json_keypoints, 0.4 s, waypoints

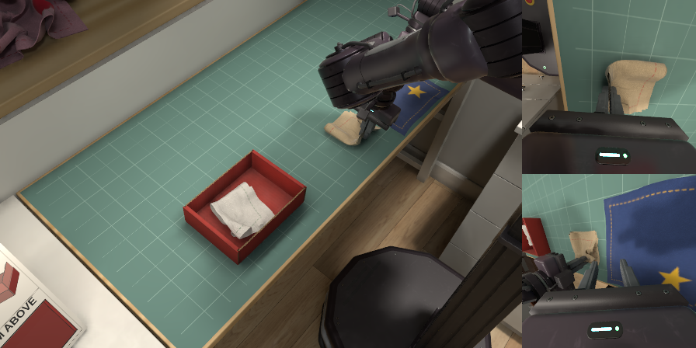R 380 -223 93, 6 53 -85, 4 -85 -53, 40. L 343 -74 20, 8 0 -100, 100 1 8, 3. Base. Camera -25 783 979, 39 -47 -79, -74 -67 3
{"right": {"points": [372.7, -286.4, 194.4, 378.7, -197.5, 108.6, 380.8, -248.4, 76.9]}, "left": {"points": [332.7, -74.8, 140.0, 353.8, -74.3, 21.3, 331.3, -74.5, 19.5]}, "base": [0.0, 0.0, 0.000]}

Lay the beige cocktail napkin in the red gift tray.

{"right": {"points": [372.0, -286.1, 194.6, 378.0, -197.4, 108.7, 380.2, -248.4, 77.1]}, "left": {"points": [372.8, -43.9, 247.2, 386.9, -45.4, 127.6, 367.5, -40.7, 126.9]}, "base": [0.0, -0.1, 0.000]}
